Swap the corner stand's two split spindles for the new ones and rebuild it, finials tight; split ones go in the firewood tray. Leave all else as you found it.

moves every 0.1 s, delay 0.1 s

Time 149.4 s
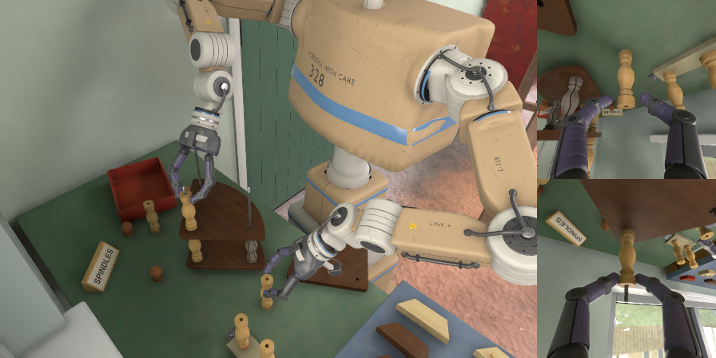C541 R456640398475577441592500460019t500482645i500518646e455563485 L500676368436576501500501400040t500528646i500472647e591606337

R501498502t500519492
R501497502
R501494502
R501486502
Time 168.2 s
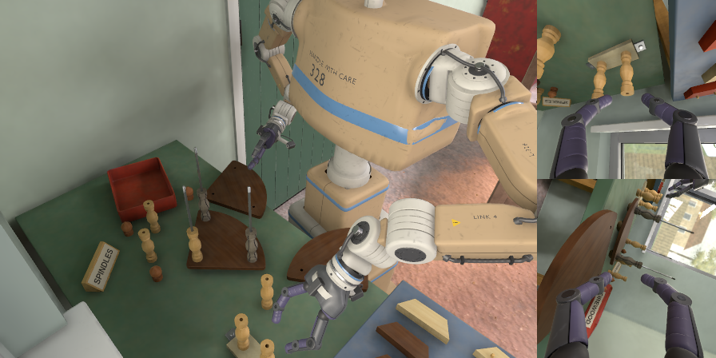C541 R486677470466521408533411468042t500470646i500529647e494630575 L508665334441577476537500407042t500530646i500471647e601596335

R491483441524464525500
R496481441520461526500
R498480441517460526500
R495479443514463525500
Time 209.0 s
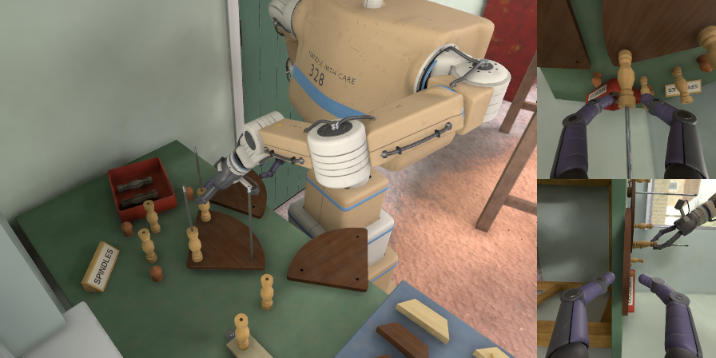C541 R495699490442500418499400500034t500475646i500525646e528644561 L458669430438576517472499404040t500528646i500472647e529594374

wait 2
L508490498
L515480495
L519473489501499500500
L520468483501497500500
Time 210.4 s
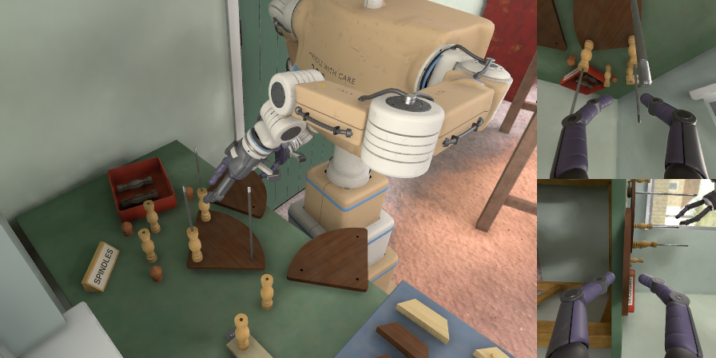C541 R495699490442500418499400500034t500475646i500525646e528644561 L470636395437577503496500400040t500528646i500472647e548570351

L518505452499488500500
L521516455499489500500
L524526456500489500500
L525532459500489500500
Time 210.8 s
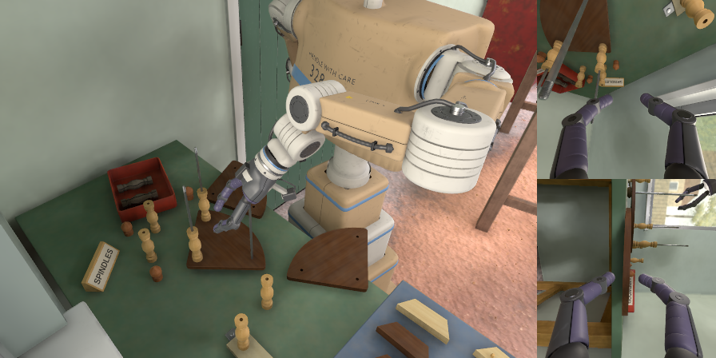C541 R495699490442501418499400500034t500475646i500525646e528644562 L478640375438578491514500401040t500528646i500472647e560574342

L524534461500489501500
L524534462500490501500e531523485
L524533463499490501500e530521489
L521529466499491501500e527518492
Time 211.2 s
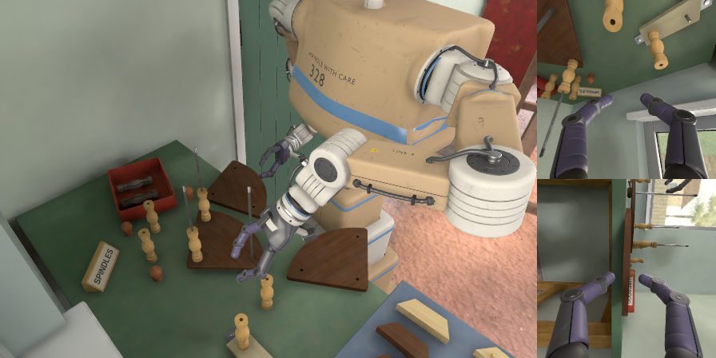C541 R495699490442501418499400500034t500475646i500525646e528644561 L489655357439577482529500404040t500528646i500472647e573584337

L517523474500493501500
L512514483500496501500
L506506492
hold
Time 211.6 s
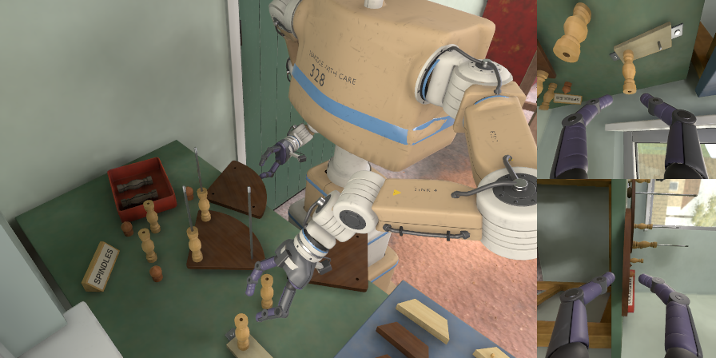C541 R495699490442500418499400500034t500475646i500525646e528644561 L495665347440577476537500407040t500528646i500472647e581588335

hold
hold
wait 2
L499498503
hold
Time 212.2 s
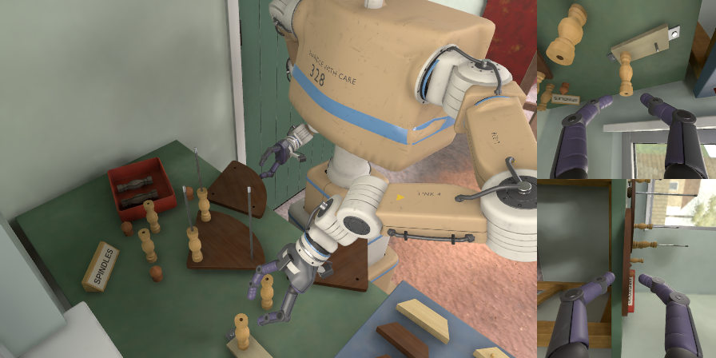C541 R495699490442500418499400500034t500475646i500525646e528644561 L495665347440577476537500407040t500528646i500472647e581589335

hold
hold
L495505498500499500500t500499500i500503500
L490510496t500494499i500510498
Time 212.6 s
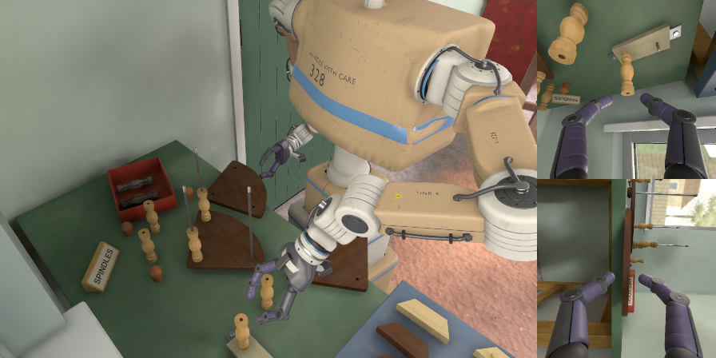C541 R495699490442500418499400500034t500475646i500525646e528644561 L495665347440576476537500407040t500528646i500472647e580589335

L488513495t500497500i500505499
L489513496t500500501i500499500
L490511497t500503501
L492509498
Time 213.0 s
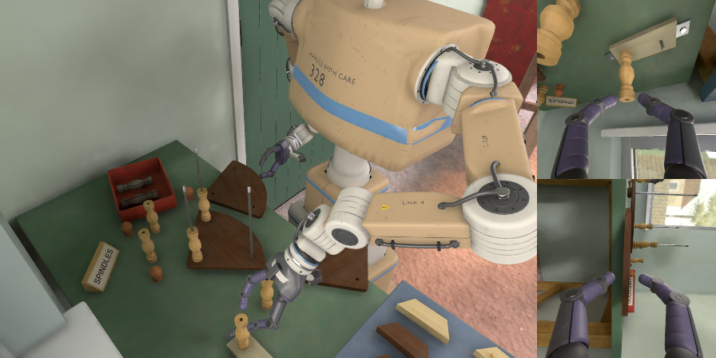C541 R495699490442501418499400500034t500475646i500525646e528644561 L490671345441577476538500407033t500526646i500476646e575593336

L496505498t500501500
hold
hold
hold
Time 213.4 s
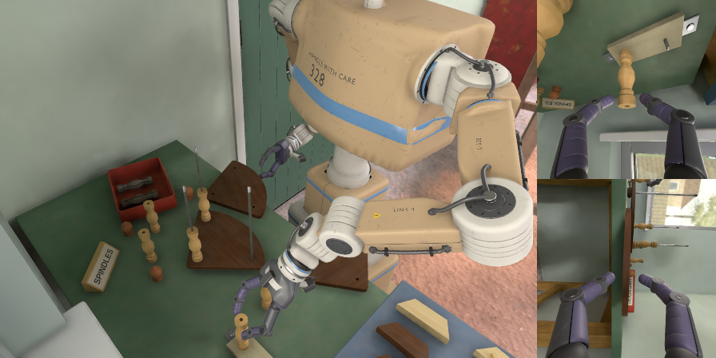C541 R495699490442500418499400500034t500475646i500525646e528644561 L488673344440577476538500407037t500527646i500474646e575594337

Lt500494500i500504501
hold
Lt500494500i500505500
Lt500494500i500506500
Lt500494500i500506500
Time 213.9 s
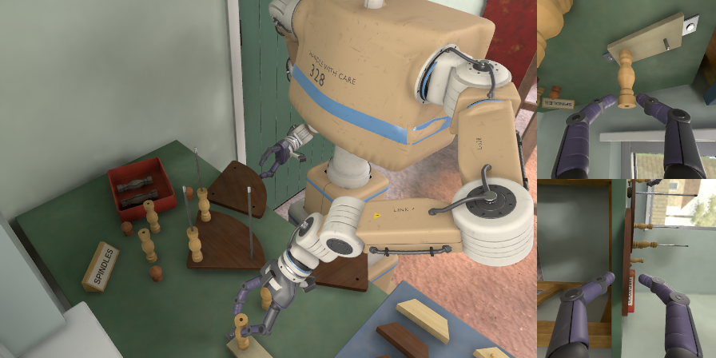C541 R495699490442500418499400500034t500475646i500525646e528644561 L488673344440577476538500407027t500521646i500478647e575594337

Lt500494500i500506500
Lt500496499i500506498
Lt500489495i500517493
Lt500483491i500527487
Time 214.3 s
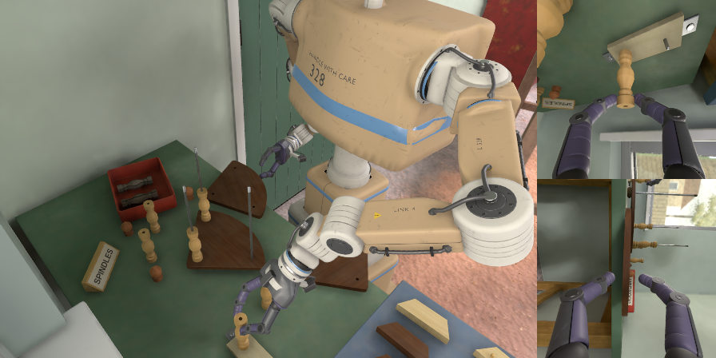C541 R495699490442500418499400500034t500475646i500525646e528644561 L488673344440577476538500407021t500518647i500480647e575594337

Lt500480491i500529486
Lt500480491i500529486
L500498501
L500497501
L500496501
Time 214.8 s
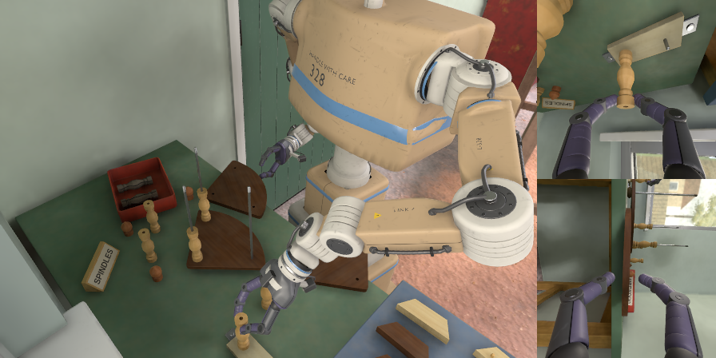C541 R495699490442500418499400500034t500475646i500525646e528644561 L488673344440577476538500407018t500517646i500482646e575594337

L501492501
L501484501
L501480501
L500480500
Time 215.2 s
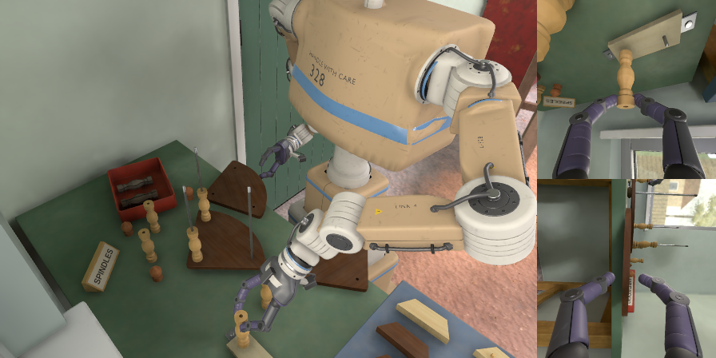C541 R495699490442500418499400500034t500475646i500525646e528644561 L488668344440576476538500407018t500517646i500482646e575591336

L501485501
L501492501
hold
hold
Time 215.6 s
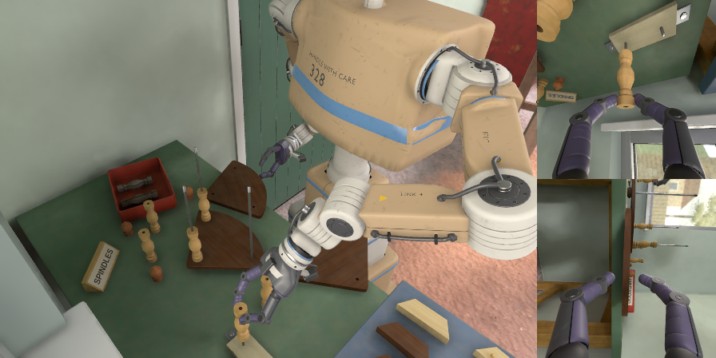C541 R495699490442500418499400500034t500475646i500525646e528644561 L488664344440577476538500407018t500517646i500482646e576589336

L500490503499501500500
L501481508500503500500
L501470518500507499500e498480499
L502462526500510498500e496475501
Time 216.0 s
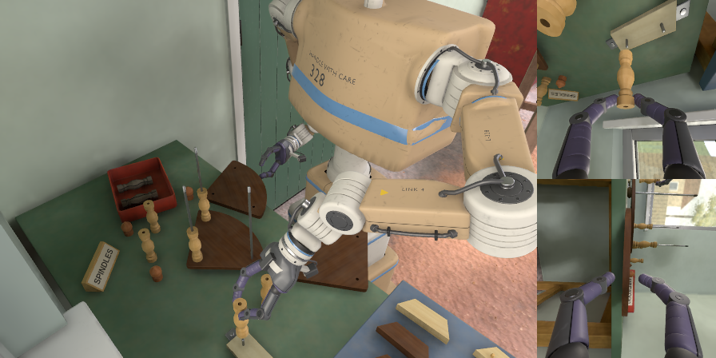C541 R495699490442500418499400500034t500475646i500525646e528644561 L488659346440577478535500406018t500517646i500482646e576585336

L502455532501512498500e496471502
L502451536501514498500e498471503
L503449538501515499500e497469505
L502449537501515499500e498468506
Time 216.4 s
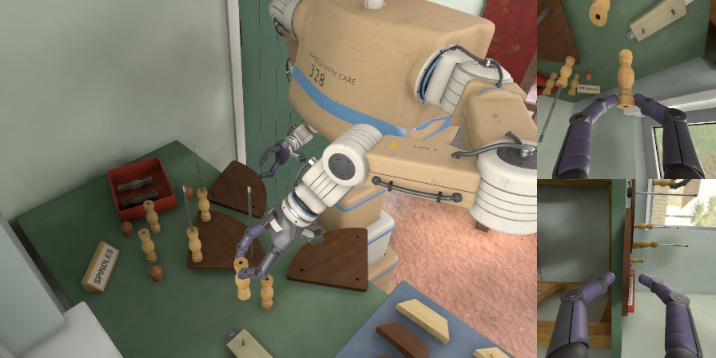C541 R495699490442500418499400500034t500475646i500525646e528644561 L488640360438578490517500401018t500517646i500482646e575573337

L502449537501515499500
L502449538500515500500
L503450539500515501500
L503452540501515501500
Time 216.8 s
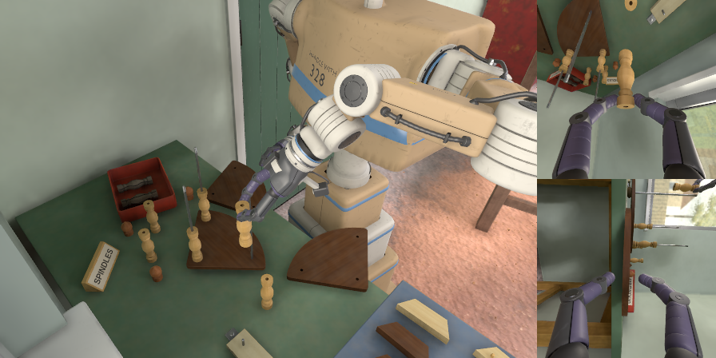C541 R495699490442500418499400500034t500475646i500525646e528644561 L489619376437578503495501400018t500517646i500482646e574560341

L503457540501514501500
L503464538501512501500
L503476528501509501500
L503487519501506501500e499491505
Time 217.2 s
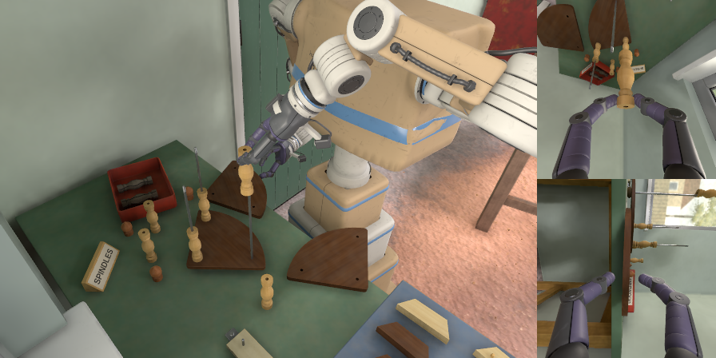C541 R495699490442500418499400500034t500475646i500525646e528644561 L490603393438577516477501403018t500517646i500482646e572552345

L502499509
L501506503500501500500
L501505501
L501501501
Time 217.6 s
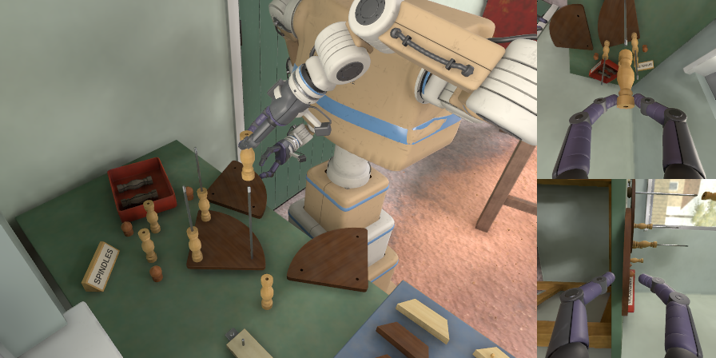C541 R495699490442500418499400500034t500475646i500525646e528644561 L490603396438576518473502404018t500517646i500482646e571552345

hold
hold
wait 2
L501499499
hold
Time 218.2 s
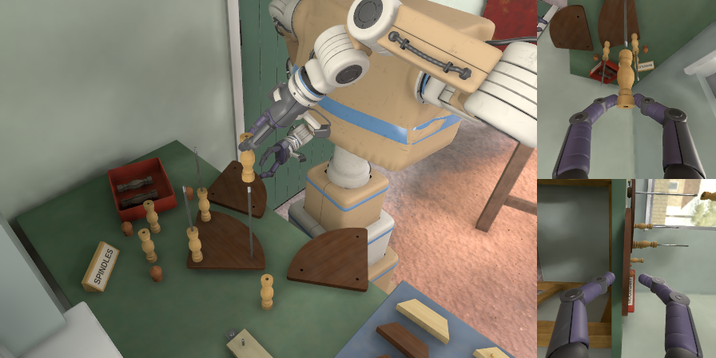C541 R495699490442500418499400500034t500475646i500525646e528644561 L490603396438576519473502404018t500517646i500482646e571552345

hold
hold
L501506501500501500500
L501512501
L501512501
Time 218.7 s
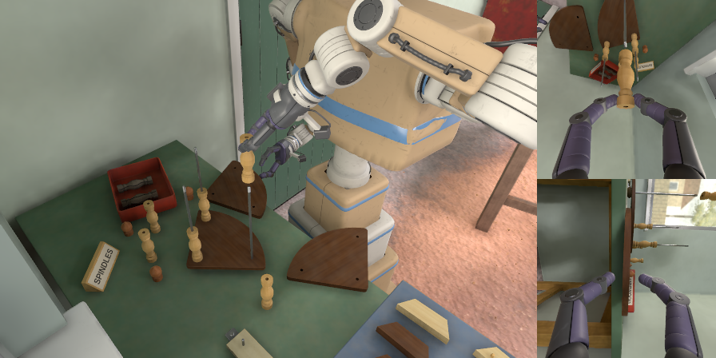C541 R495699490442500418499400500034t500475646i500525646e528644561 L490606396438576519472502404018t500517646i500482646e571554344

L501508501
L501506501
L501504500
L501502500
